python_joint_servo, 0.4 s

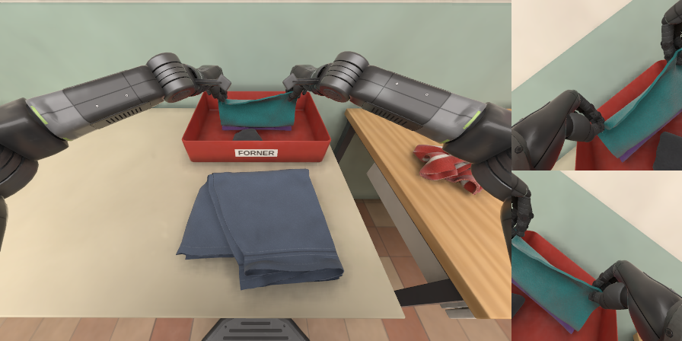R joints 111 34 -88 84 48 -46 56, 748 -114 150, 47 15 -87, 86 18 49, 0, tips 17 42 125, 22 54 126, 4 50 126, -13 47 122, -28 49 109. L joints 113 34 -91 83 48 -44 58, 749 107 148, 47 -15 -87, -85 18 -49, 0, tips 15 -40 125, 22 -51 126, 5 -52 126, -13 -47 122, -28 -49 110. Torso joints 135. Base. Head 0 34. Camera 205 0 403, 66 0 -75, 0 -100 0
right.servo_j([1.942, 0.602, -1.541, 1.461, 0.834, -0.797, 0.981])
right.gripper.move(0.000)
right.move_thumb(0.017, 0.042, 0.125)
right.move_index(0.022, 0.054, 0.126)
right.move_middle(0.004, 0.050, 0.126)
right.move_ring(-0.013, 0.047, 0.122)
right.move_little(-0.028, 0.049, 0.109)
left.servo_j([1.974, 0.587, -1.597, 1.453, 0.836, -0.771, 1.014])
left.gripper.move(0.000)
left.move_thumb(0.015, -0.040, 0.125)
left.move_index(0.022, -0.051, 0.126)
left.move_middle(0.005, -0.052, 0.126)
left.move_ring(-0.013, -0.047, 0.122)
left.move_little(-0.028, -0.049, 0.110)
torso.move(0.135)
base.move(0.000, 0.000, 0.000)
head.move(-0.001, 0.601)

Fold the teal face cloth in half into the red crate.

right.servo_j([1.940, 0.564, -1.576, 1.379, 0.861, -0.753, 0.952])
right.move_thumb(0.019, 0.079, 0.106)
right.move_index(0.019, 0.033, 0.116)
right.move_middle(0.005, 0.039, 0.120)
left.servo_j([1.953, 0.550, -1.605, 1.374, 0.857, -0.737, 0.974])
left.move_thumb(0.020, -0.075, 0.107)
left.move_index(0.019, -0.031, 0.116)
left.move_middle(0.005, -0.042, 0.121)
torso.move(0.134)
head.move(-0.002, 0.601)
